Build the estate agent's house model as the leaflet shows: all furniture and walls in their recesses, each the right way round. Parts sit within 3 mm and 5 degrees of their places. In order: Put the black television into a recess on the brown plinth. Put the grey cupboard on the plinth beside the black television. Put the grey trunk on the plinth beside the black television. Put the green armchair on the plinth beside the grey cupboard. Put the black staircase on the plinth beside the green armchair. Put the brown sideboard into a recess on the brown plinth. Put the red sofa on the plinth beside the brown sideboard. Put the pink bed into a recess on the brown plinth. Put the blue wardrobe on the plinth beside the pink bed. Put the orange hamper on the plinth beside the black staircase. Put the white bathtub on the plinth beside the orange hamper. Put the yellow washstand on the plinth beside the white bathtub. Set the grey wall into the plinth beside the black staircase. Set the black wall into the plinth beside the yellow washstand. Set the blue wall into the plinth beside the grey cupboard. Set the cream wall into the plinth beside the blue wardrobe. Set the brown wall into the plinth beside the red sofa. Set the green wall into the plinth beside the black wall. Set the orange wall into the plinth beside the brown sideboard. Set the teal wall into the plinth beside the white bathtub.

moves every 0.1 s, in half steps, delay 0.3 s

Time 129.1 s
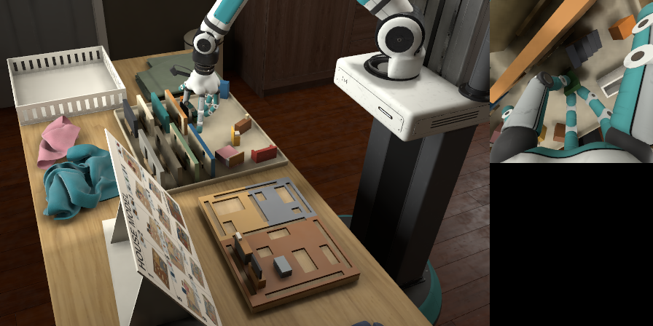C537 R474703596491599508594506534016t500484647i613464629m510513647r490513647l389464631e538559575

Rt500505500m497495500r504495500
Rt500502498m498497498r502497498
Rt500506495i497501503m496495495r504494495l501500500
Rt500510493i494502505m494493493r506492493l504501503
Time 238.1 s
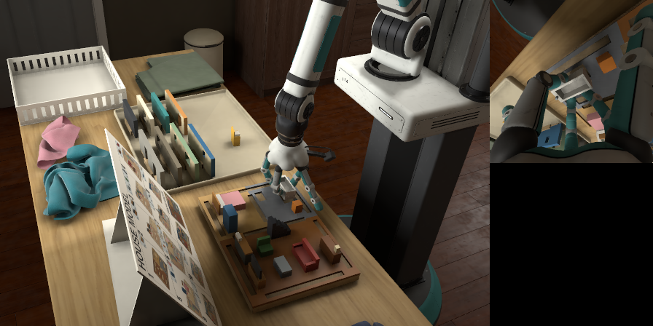C537 R534698501501599511408505461033t500478649i612464630m515521647r485521647l389464631e566544523

R501500502
hold
hold
hold
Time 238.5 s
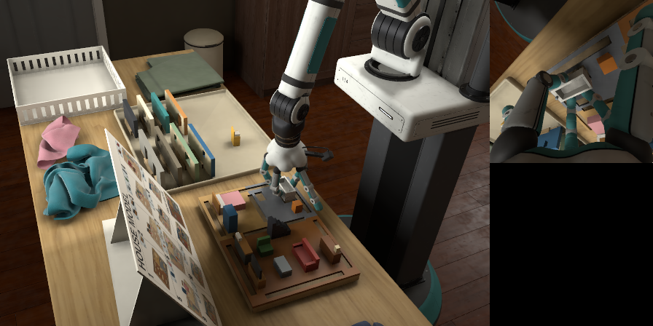C537 R534699501505599511408509461033t500478649i612464630m515521647r485521647l389464631e564544523

R500500503
R500502503
hold
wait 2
R501500502
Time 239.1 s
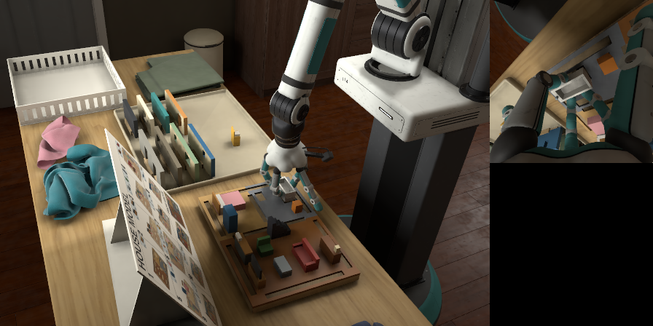C537 R534699501505599511408509461033t500478649i612464630m515521647r485521647l389464631e564545522

R501502502
R501504502
R501504502
R501506502
R501506502
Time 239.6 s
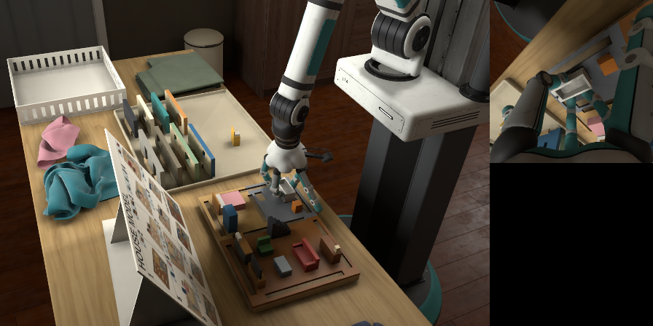C537 R534700501505599511408509461033t500478649i612464630m515521647r485521647l389464631e564545522

R500506503
R500504503
Rt500508497
hold
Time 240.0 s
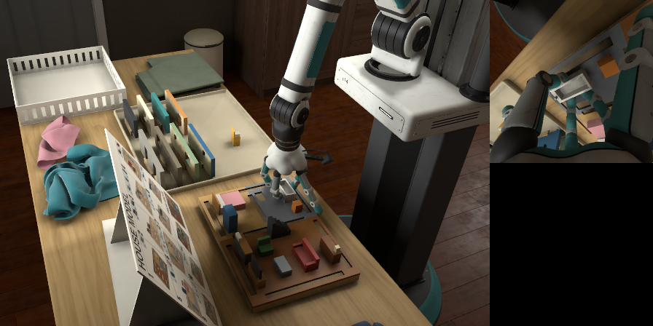C537 R534702501505599511408509461033t500477650i612464630m515521647r485520647l389464631e563546521

hold
R500494503t500508497
R500488503
R501486502t500508496
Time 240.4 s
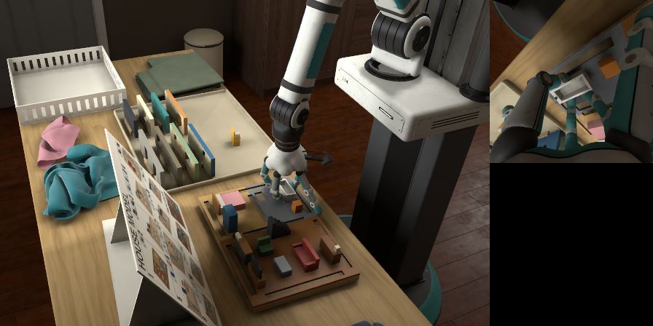C537 R534702501505599511408509461032t500478649i612464630m514521647r486520647l389464631e563546521

R501488502
R501492502
hold
hold
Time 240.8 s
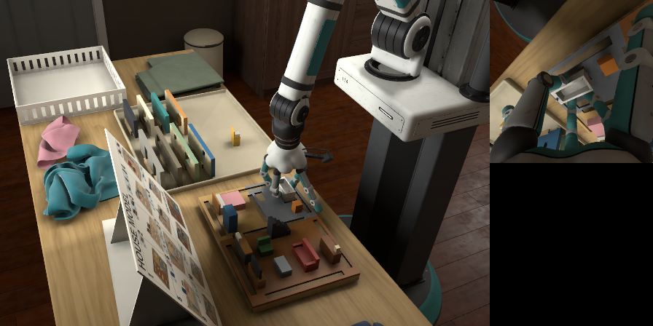C537 R534700501505599511408509461033t500480648i612464630m515523648r486522647l389464631e564545522

hold
R501500502
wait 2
R500498503
hold
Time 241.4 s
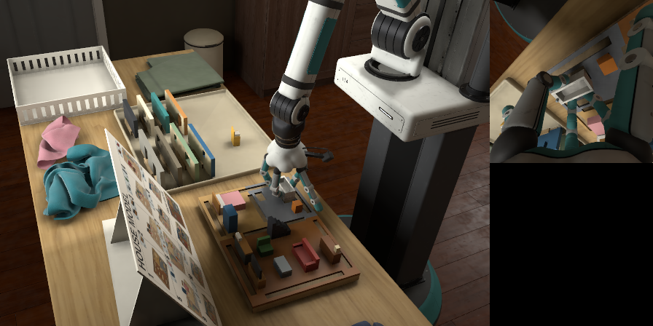C537 R534700501505599511408509461033t500481648i612464630m515523648r485523647l389464631e564545522

hold
R502500503500500497500
hold
R502500503500500500500
R504500505
hold
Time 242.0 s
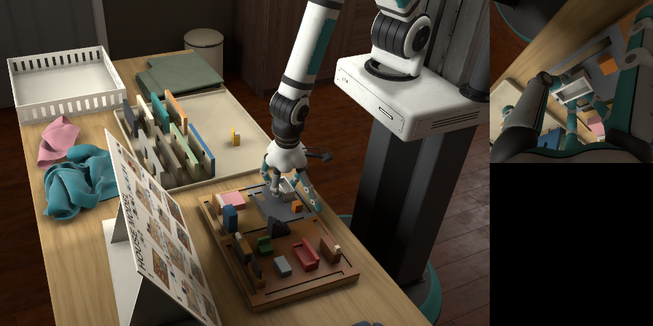C537 R534700501506599511408510461033t500481648i612464630m515523648r485523647l389464631e564545522

hold
hold
hold
R501500502
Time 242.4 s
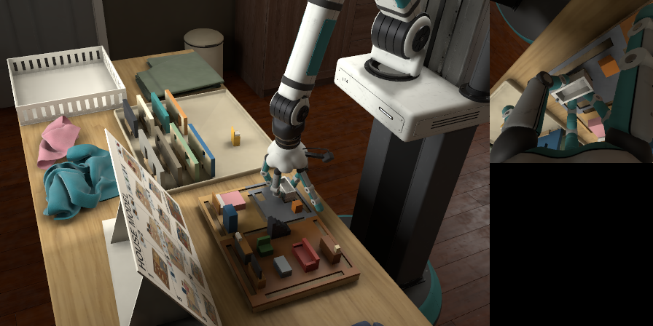C537 R535700501505599512408510461033t500481648i612464630m515523648r485523647l389464631e564545522

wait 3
R501502502
R501504502
R501504502498500501500
R501504502
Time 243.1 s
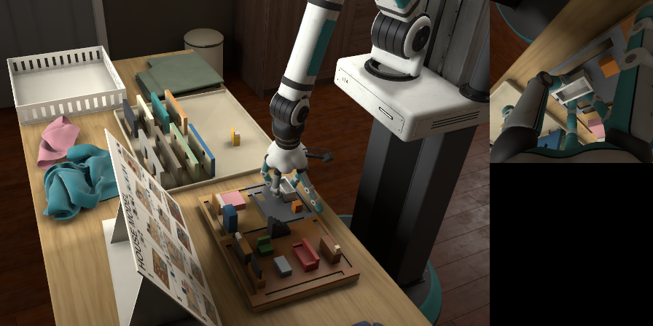C537 R535701501505599511408510461033t500481648i612464630m515523648r485523647l389464631e563545522

R502504503
R501506502
R501504502
R500502503
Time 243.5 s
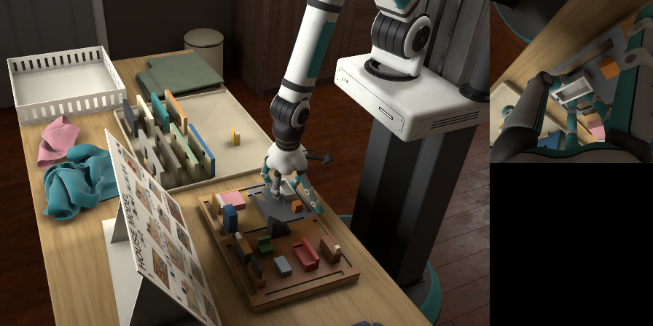C537 R535702501505599511408509461033t500481648i612464630m515523648r485523647l389464631e563546521

Rt500504499m500498499
R502502503
Rt500503500
Rt500504499m500498500
Rt500503499i501500499r500498499l499500499
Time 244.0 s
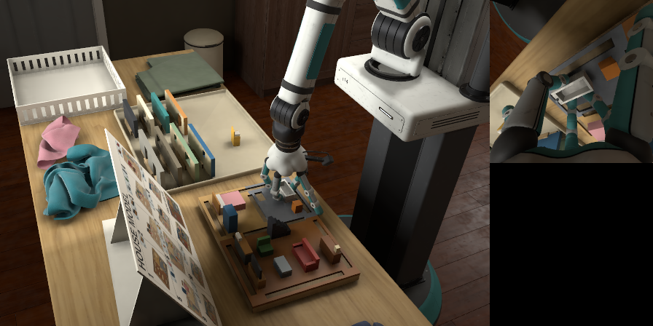C537 R535702501505599511408509461033t500480648i612464630m515523647r486522647l389464631e562547521

R501502502t500501499m500499500r500499500
R502504503t500500499i501500500m500501500r500501500l499500500
R501502504t500500499m501501500
R501500504t500499500m501502501r499501500
R502498503t500499500i500499500m501502501r499501500l500499500
R502496503t500497500i498500502m503504501r497503500l502500502
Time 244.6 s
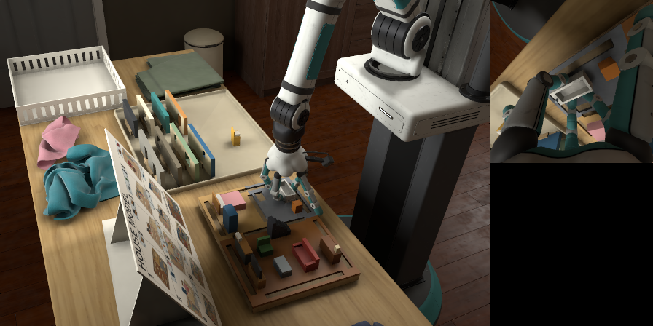C537 R535703501505599511408509461034t500479649i611464631m514523646r486523647l390464631e562547521

R501488502t500493499i500499500m506507500r496505500l499500500
R500476503t500492499i501500499m507507500r496503500l499500499
R500460503t500495498m504503499r498501499
R499450506m500499500r500498500l498499498
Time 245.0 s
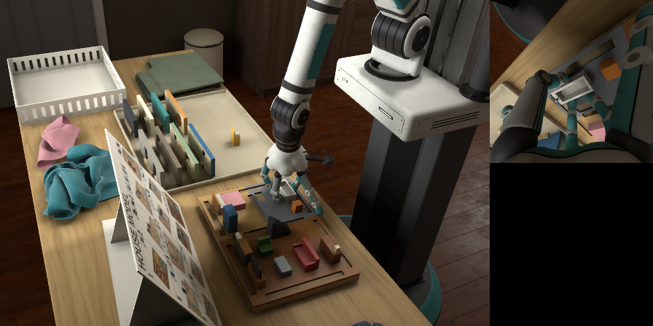C537 R535702501505599511408509461042t500475649i611464631m517526647r483526647l389464631e563546521

R495462514m498497500r501498500l497499497
R490480526500502500500m498496500r501497500
R477492549498504501500m498497500
R465496568497504502500m498497500
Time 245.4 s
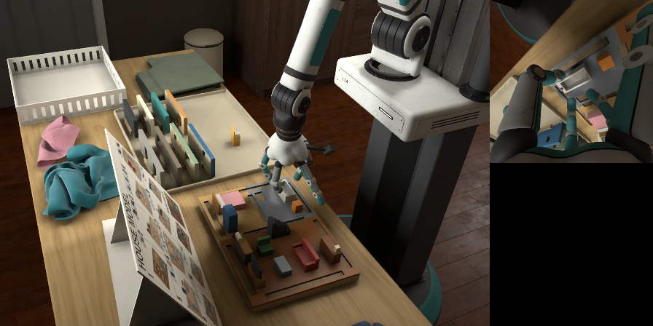C537 R534693503505599511408509461047t500470647i612463629m519528647r482526647l389464631e568541527

R455498589497506502500r501499500
R449500604495506504500m499498500
R447500610495506504500
R445498612495508504500
